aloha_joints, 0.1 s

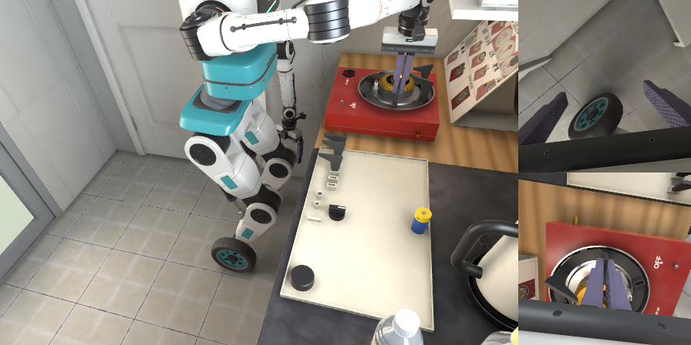R joints 104 10 -104 71 -73 84 -33, 524 -35 928, 0 0 -100, -100 -1 0, 5. L joints 6 19 -94 21 107 -6 48, 100 319 288, -2 -6 -100, 88 -48 1, 128. Torso joints 319. Base. Camera 463 -1016 1512, -27 67 -69, 95 30 -8
[0.107, 0.335, -1.641, 0.371, 1.872, -0.109, 0.845, 1.00, 1.817, 0.182, -1.821, 1.241, -1.272, 1.463, -0.570, 0.04, 0.319, 0.000, 0.000, 0.000]

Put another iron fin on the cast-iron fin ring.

[0.107, 0.335, -1.641, 0.370, 1.873, -0.110, 0.843, 1.00, 1.810, 0.185, -1.824, 1.245, -1.278, 1.456, -0.569, 0.00, 0.319, 0.000, 0.000, 0.000]
